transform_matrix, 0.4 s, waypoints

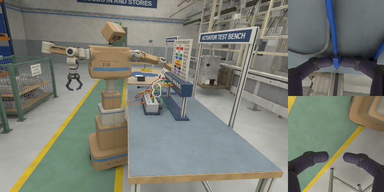R 298 -361 151, -1 0 -100, -29 96 0, 22, tips 0 -20 130, 0 19 131. L 267 828 1, 26 35 -90, -93 34 -14, 9, tips 0 14 128, 0 -12 130. Base. Camera 1666 -364 550, -86 40 -32, 40 91 5
right matrix: -0.956 -0.292 -0.009 0.298 -0.292 0.956 -0.003 -0.361 0.010 0.000 -1.000 0.151; gripper: 0.022; thumb: 0.000 -0.020 0.130; index: 0.000 0.019 0.131
left matrix: -0.263 -0.929 0.260 0.267 -0.873 0.344 0.346 0.828 -0.411 -0.136 -0.901 0.001; gripper: 0.009; thumb: 0.000 0.014 0.128; index: 0.000 -0.012 0.130
base: 0.000 0.000 0.000

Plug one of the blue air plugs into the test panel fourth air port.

right matrix: -0.956 -0.292 -0.009 0.298 -0.292 0.956 -0.001 -0.361 0.009 0.002 -1.000 0.151
left matrix: -0.263 -0.929 0.261 0.268 -0.874 0.344 0.344 0.826 -0.409 -0.137 -0.902 0.011; gripper: 0.000; thumb: 0.000 0.011 0.128; index: 0.000 -0.007 0.128
